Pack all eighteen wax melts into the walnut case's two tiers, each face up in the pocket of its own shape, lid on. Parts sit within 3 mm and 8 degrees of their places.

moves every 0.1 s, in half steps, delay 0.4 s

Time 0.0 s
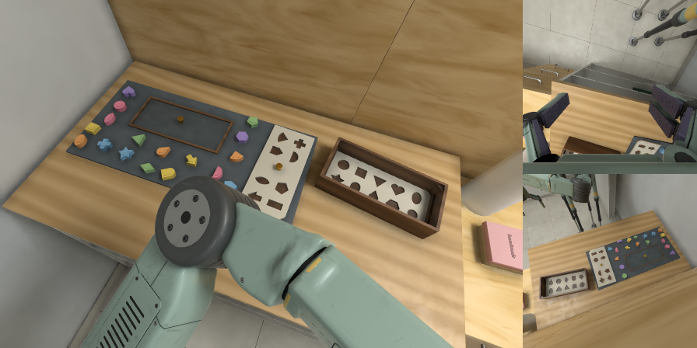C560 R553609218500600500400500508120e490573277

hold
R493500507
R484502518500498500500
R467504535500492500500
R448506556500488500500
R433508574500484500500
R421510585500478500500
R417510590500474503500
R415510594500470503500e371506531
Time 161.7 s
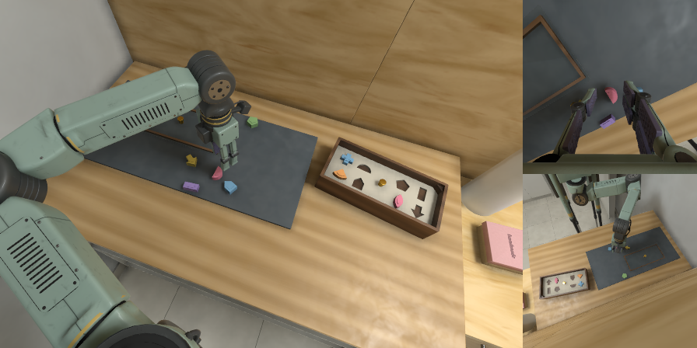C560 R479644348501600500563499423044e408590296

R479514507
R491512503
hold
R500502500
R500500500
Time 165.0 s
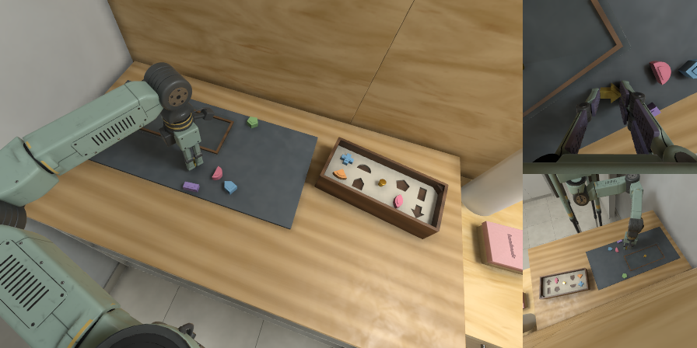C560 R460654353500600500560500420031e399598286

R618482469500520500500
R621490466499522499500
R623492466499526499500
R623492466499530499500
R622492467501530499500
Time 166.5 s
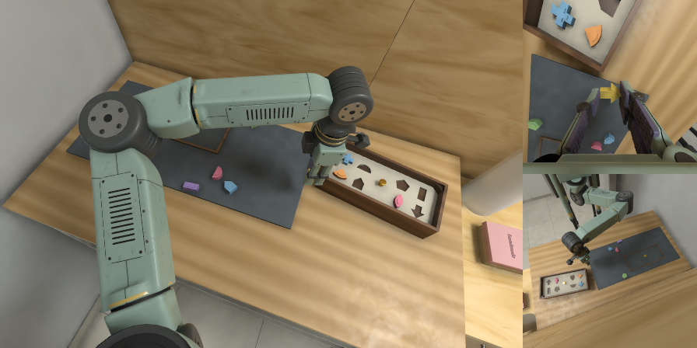C560 R542637332499600500499500400031e453586321

R623492469501526499500
R623494469501524499500
R616498470501522499500
R599506476500516497500
R579514481501510496500
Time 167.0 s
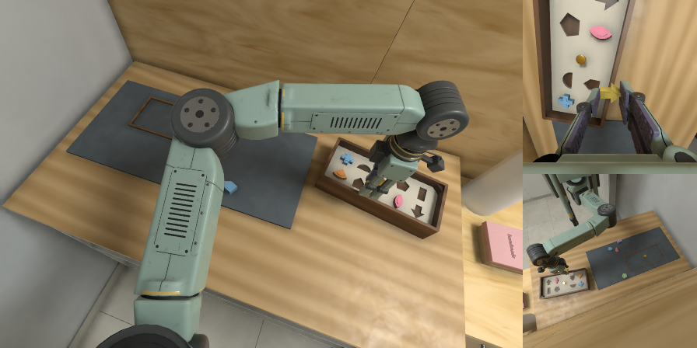C560 R575635324499600500470499405031e486586322

R551528489503506497500
R528540495501504499500
R510542502
R501536501
R499524501
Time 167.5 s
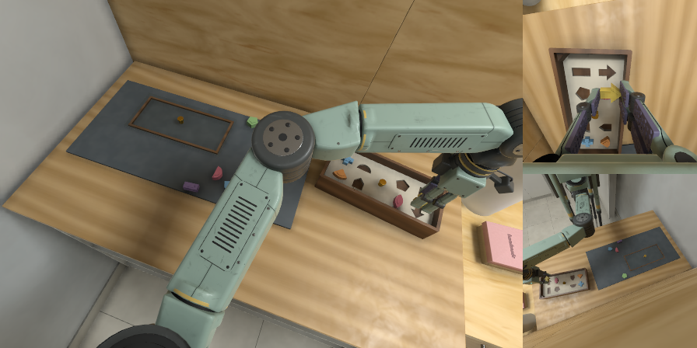C560 R604636317499600499454499411031e515588313

R499514501
hold
hold
hold
hold
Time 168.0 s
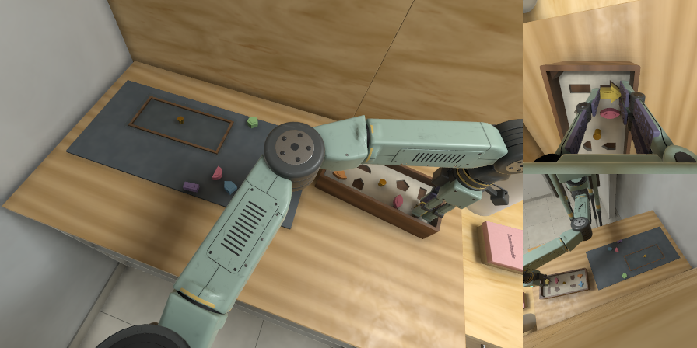C560 R608645316500600500452500412031e518592313

hold
R501502501
R501504501499500501500
R503508500
R501510499
R500512500
R499512501
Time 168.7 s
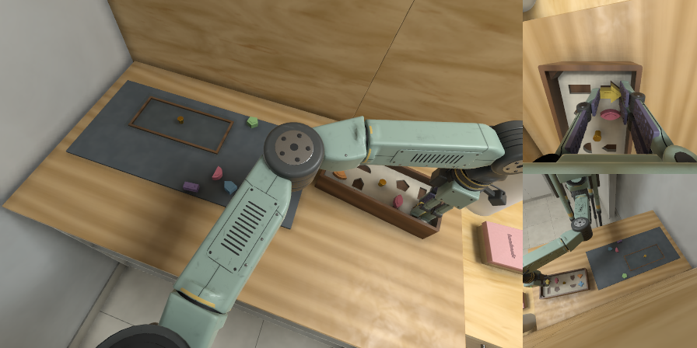C560 R608646316500600500452500412031e518593313

hold
R500502500
hold
hold
R500500500500500500510
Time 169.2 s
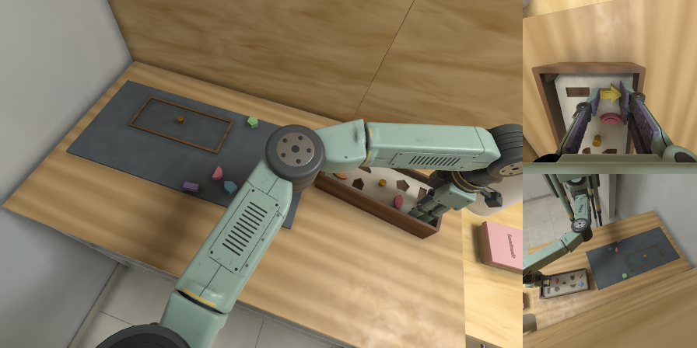C560 R608649316499600499452499412031e518594313

R500500500500500500508
hold
hold
hold
hold
R500486500
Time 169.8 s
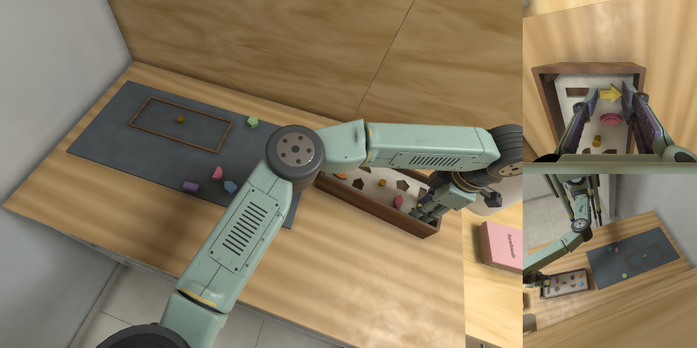C560 R608649316499600499452499412040e518594313

R499470501
R494450503
R486442511500498500500
R460452531500492500500
R432476550499488501500
R412494564499484501500
R406502567500480500500
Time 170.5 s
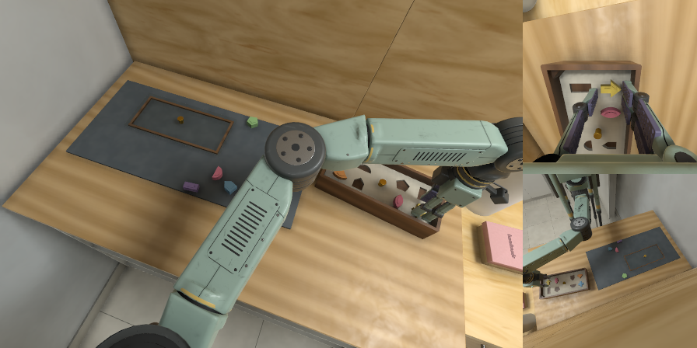C560 R607643316500600499452499412040e518591313

R403506570500476500500
R402508571500474500500
R402512571499472501500
R402512571500472503500
R404510571501470501500
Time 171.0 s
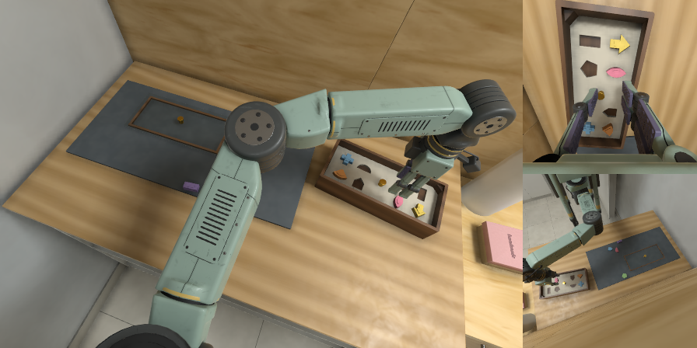C560 R589636329500600499463499407039e500587320

R404510571500468500500
R403510570499470501500
R402510571500468503500
R402510571501468501500e435512496
R402510571500470500500
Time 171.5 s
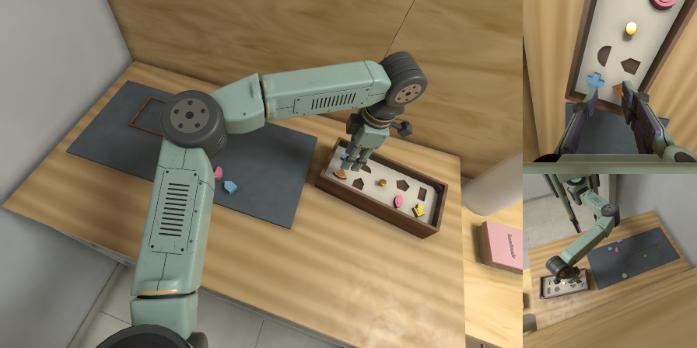C560 R562639348500600500489500401040e475588324

R400512572500472500500
R404510568501474501500
R403512570501476501500
R407514568500480500500
R417518561500484500500
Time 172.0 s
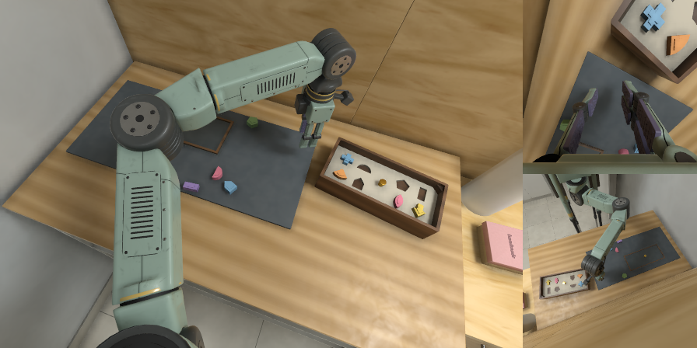C560 R535642367500600499518499402040e457590323

R433518549501488501500
R453518532501492501500
R471516519
R486514511503498500500
R494510506
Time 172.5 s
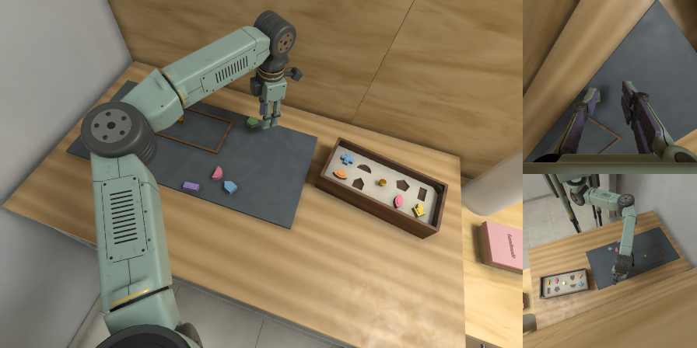C560 R509646384500600499538499408039e446593321

hold
hold
hold
hold
hold
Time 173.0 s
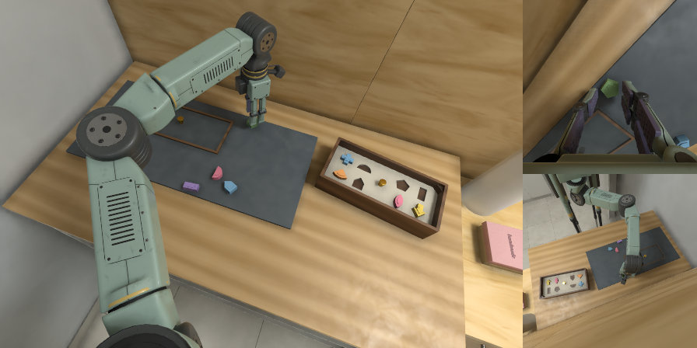C560 R502650390500600500542500409040e444595320

R500508500
R500514500
R500518500
R500518500
R500516500
R500512500
hold
